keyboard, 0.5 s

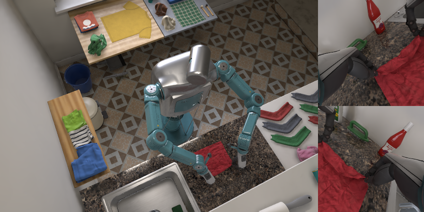R 360 1567 193, 14 98 11, 53 2 -85, 0, tips 15 36 125, 21 47 125, 8 48 125. L 533 1566 274, -17 98 -4, -30 -2 95, 0, tips 16 -36 125, 21 -49 125, 6 -47 125. Base. Camera 2539, 3 92 40, 100 -3 0

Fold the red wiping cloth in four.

R> d1 s3 k1 L> d1 s2
